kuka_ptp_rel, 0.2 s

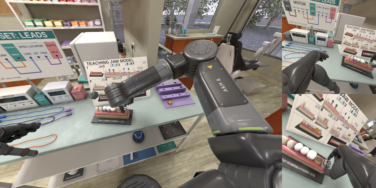R joints 112 21 -112 114 67 -86 120, 452 -68 91, 0 0 -100, 90 -43 0, 18, tips 15 24 124, 15 69 125, 7 45 63, -11 42 56, -22 42 51. L joints 85 104 -82 141 79 -34 74, 356 267 172, 18 -68 -71, -97 -26 0, 96, tips 15 12 123, 21 -106 124, 4 -106 125, -13 -107 122, -28 -104 102. Torso joints 294. Base. Head -21 39. Camera 90 -28 512, 70 -27 -66, -35 -94 2

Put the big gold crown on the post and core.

R: GRIP(21.1)
R: SET_middle({middle_x 0.0, middle_y -1.0, middle_z 7.1})
R: SET_ring({ring_x 1.2, ring_y -3.3, ring_z 3.4})
R: SET_little({little_x -0.6, little_y 0.8, little_z 2.7})
